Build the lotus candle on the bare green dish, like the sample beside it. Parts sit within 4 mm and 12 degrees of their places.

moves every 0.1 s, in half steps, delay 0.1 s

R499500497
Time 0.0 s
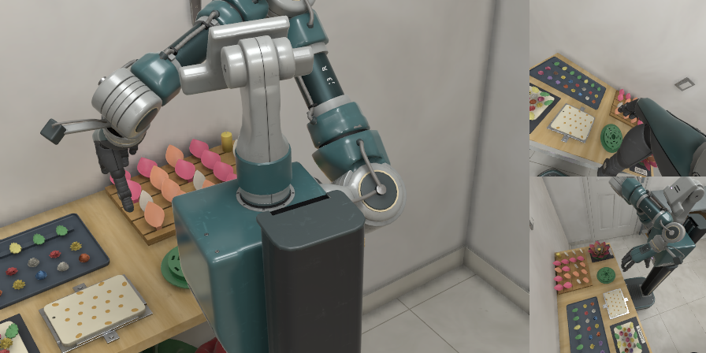C535 R436676502500600500460500592096t515488623i521606624m504606625r487607622l472604602e503617539

Rm500498500
Ri498500500m500481499r500489501l500498501
Ri496500500m500456485r500458494l502476507
Ri495500500m502445462r502437467l506446496
Rm502459456r503450447l507439468
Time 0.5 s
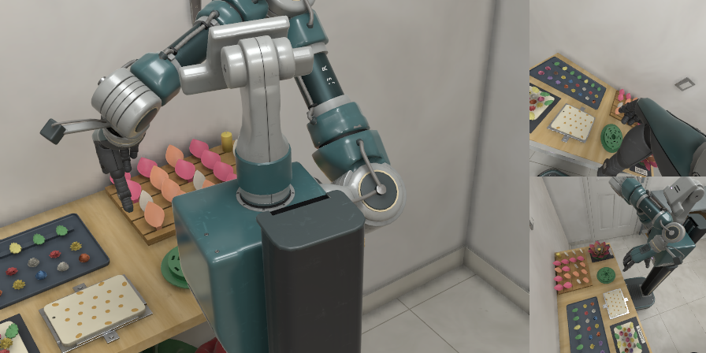C535 R436676502500600500460500592080t515488623i517606624m504561609r488562613l474577609e502617539

Ri498500500m502483469r502477457l505462455
Rl501489465
Rm500499494l500500486
Ri500499500m500500496r500501495l500501494
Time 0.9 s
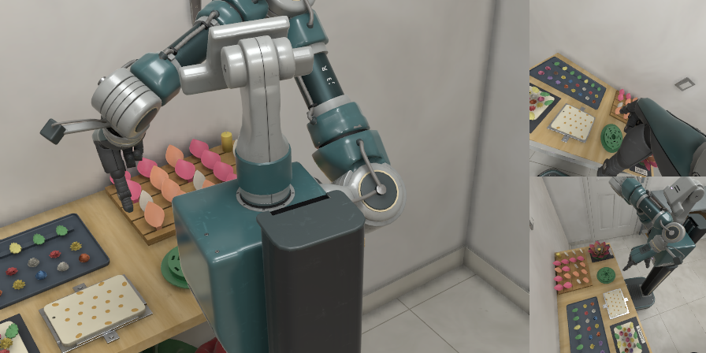C535 R436676502500600500460500592072t515488623i515605624m506544578r490539571l478538563e502617539

R501498498t500506501i500494501m500500497
R501496498t500511501i500489501e508490492
Rt500512501i500486501e511486490
Rt500513500i500486500
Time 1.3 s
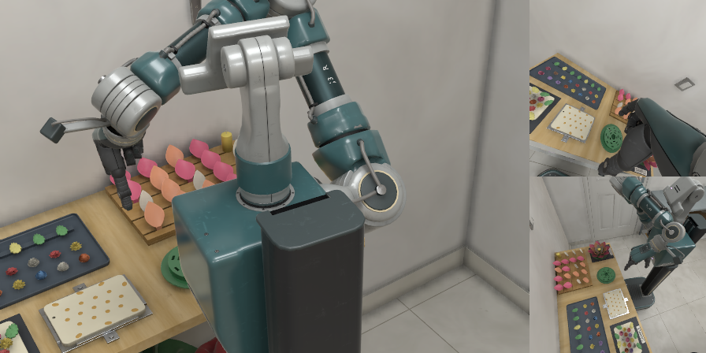C535 R436675503500600500460500592056t515498624i516594625m506544575r490540566l478539560e504615538

Rt500513500i500487500
Rt500513500i500487500
Rt500513500i500487500
Rt500511500i500489500
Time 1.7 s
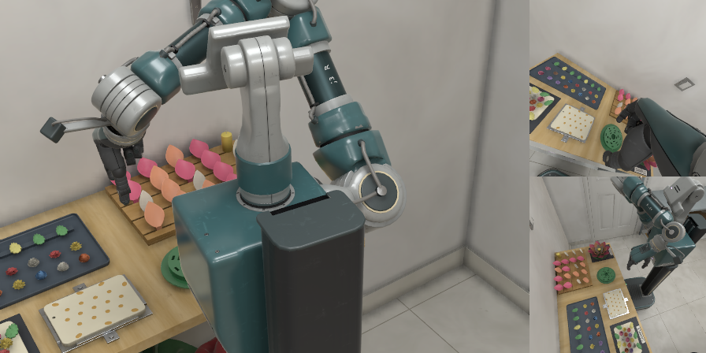C535 R436675503500600500460500592032t515513624i516577625m506544575r490540566l478539560e504615538

R500500496t500509500i500495500
R501500494t500498500l501500499
Rt500503499i500494499m500500498r500500498l501500498
Rt500501500i499499500m500500499r500499500l501500500
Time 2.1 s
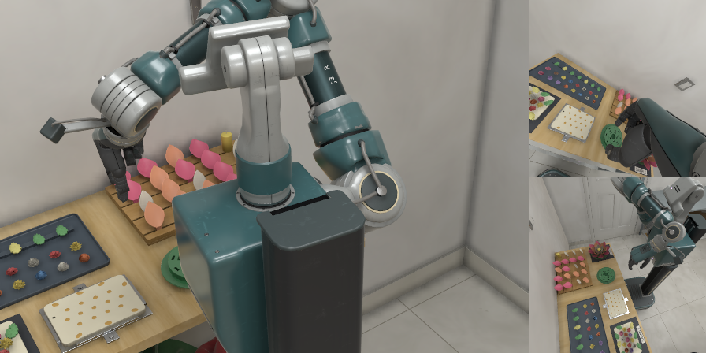C535 R436675502500600500460500592023t515519624i516571625m506544574r490540566l479539559e504615538

Rt500502500i500499500r500500501
Rt500506499i500496499m500500499r500500499l500500499
R499498497t500501500i499500500m500500501r500501500l499500500
R499488497t500504500i500496500m501500500r500500499l500500499e500490500
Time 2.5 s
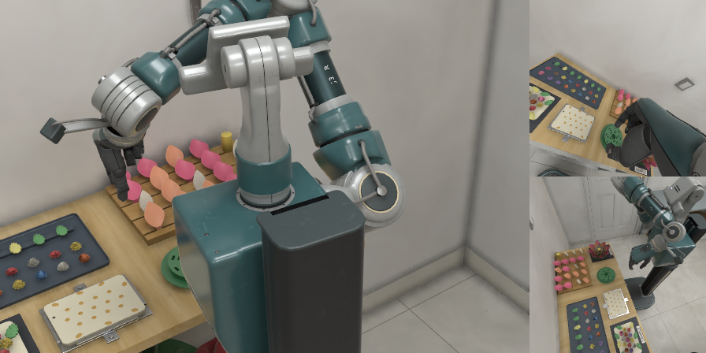C535 R436675502500600500460500592017t515524624i515567625m506544573r490540565l479539559e504615538

R500478496t500499501i500503501m500500501r500500501l500500501e500478500
R500476496m500500501e499474502
R501484498e499484502
hold
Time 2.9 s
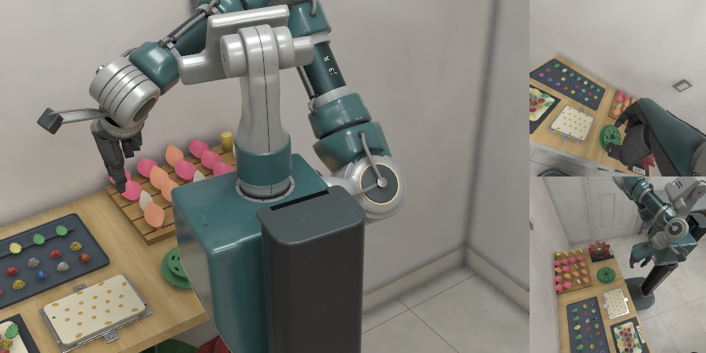C535 R436671502500600500460500592018t515523625i516570626m506543574r490540566l478539560e504611538

hold
R499500497
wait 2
B499500502
B497498507
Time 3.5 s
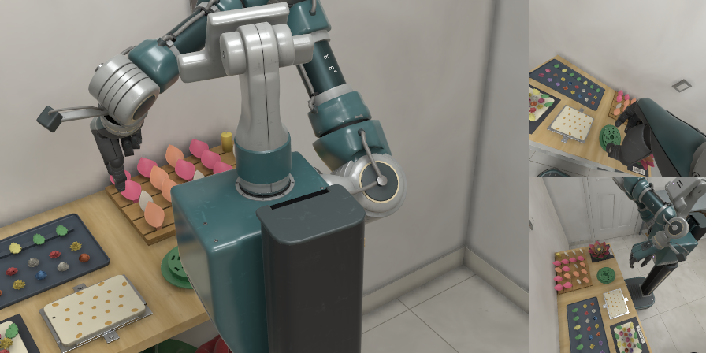C535 R436671502500600500460500592019t515523625i516570626m506543574r490540566l478539560e504610538

B495497514
B492495521
R502500496 B490493528
B487491535
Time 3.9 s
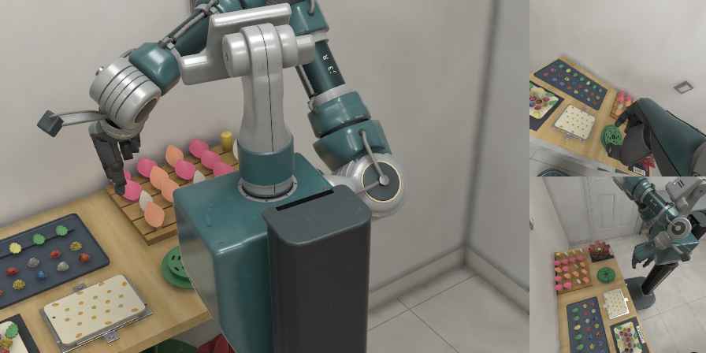C535 R436671497500600500456500590019t515523625i516570626m506543574r490540566l478539560e502610536

B485490541
B482489547
B481487552
B479486558
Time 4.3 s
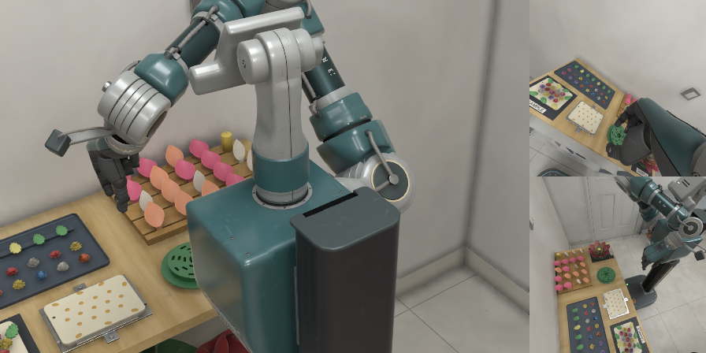C535 R439671484500600500444500583019t515523625i516570626m506543574r490540566l478539560e498610530

B477484563
B475483567
B474482571
B474481575
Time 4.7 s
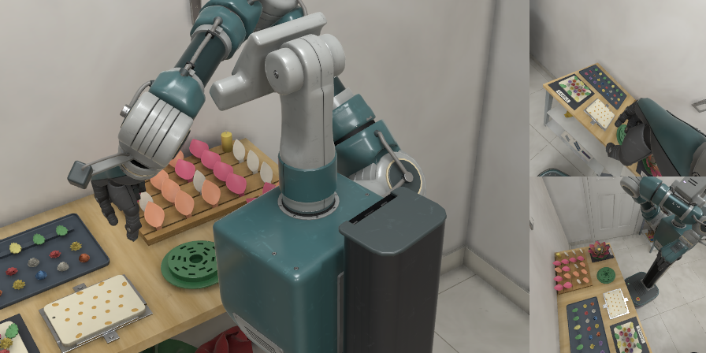C535 R445671466500600500429500571019t515523625i516570626m506543574r490540566l478539560e495610522

B473480578
B471480580
B470479582
B470479584
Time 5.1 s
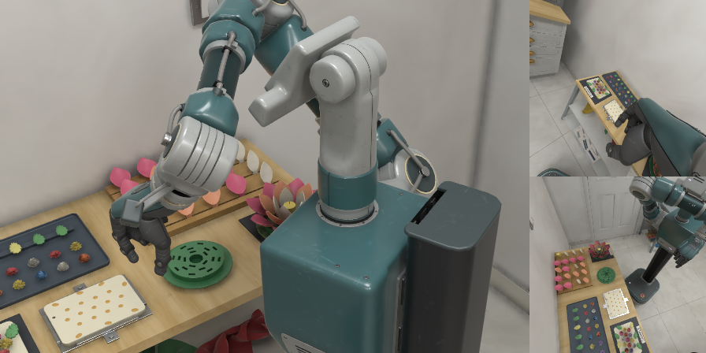C535 R458671445500600500415500552019t515523625i516570626m506543574r490540566l478539560e493610512

B470478584
B470478584
B470478584
B470479583
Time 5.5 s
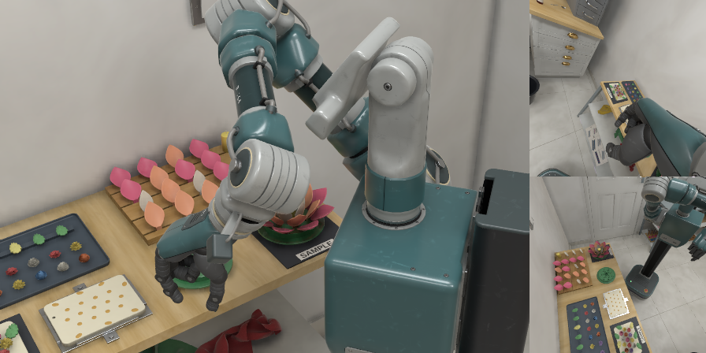C535 R477671427500600500404500529019t515523625i516570626m506543574r490540566l478539560e493610501

B471480581
B472480579
B473481576
B474481573
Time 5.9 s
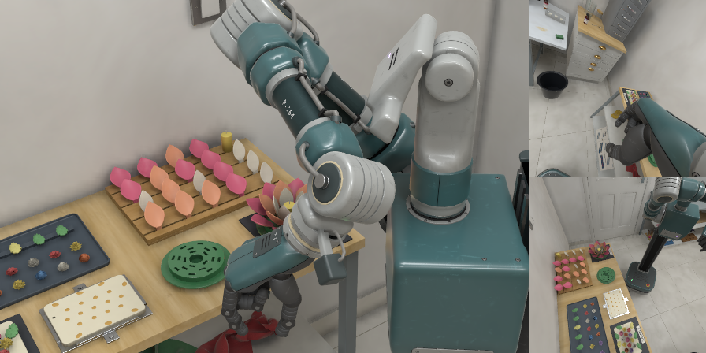C535 R498671415500600500400500504019t515523625i516570626m506543574r490540566l478539560e496610491

B475482569
B476484565
B478486560
B480487555
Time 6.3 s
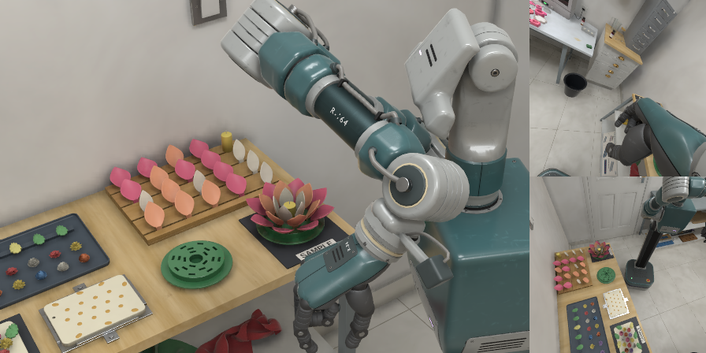C535 R516671410500600500401500486019t515523625i516570626m506543574r490540566l478539560e499610485

B482488550
B484489544
B486491538
B489492531
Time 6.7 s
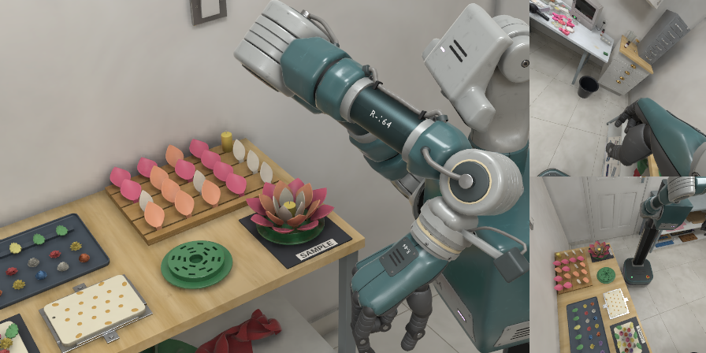C535 R532671408500600500405500470019t515523625i516570626m506543574r490540566l478539560e504610478

B491494524
B493496517
B496498510
hold
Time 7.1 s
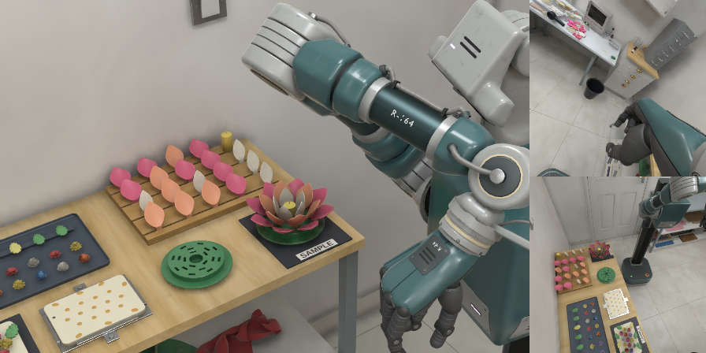C535 R539671408500600500407500464019t515523625i516570626m506543574r490540566l478539560e506610477

hold
hold
hold
hold
